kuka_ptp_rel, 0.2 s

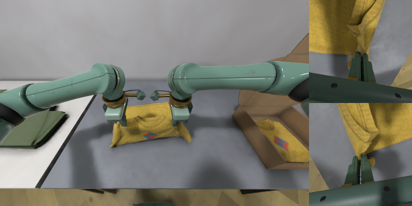R joints 107 29 -95 115 126 -105 28, 428 -84 134, 0 -1 -100, 100 1 0, 5. L joints 90 36 -76 119 130 -126 36, 427 127 134, 0 0 -100, -100 -2 0, 2. Torso joints 259. Base. Head 0 45. Camera 182 0 496, 71 0 -71, 0 -100 0

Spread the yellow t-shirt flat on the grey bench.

R: PTP_REL {A1 0.34, A2 0.12, A3 -0.03, A4 0.86, A5 0.02, A6 0.07, A7 0.70}
R: GRIP(6.5)
L: PTP_REL {A1 0.30, A2 0.22, A3 -0.11, A4 0.89, A5 0.15, A6 0.09, A7 0.66}
L: GRIP(0.0)
SET_base({forward -19.3, left 0.1, turn_left -0.01})
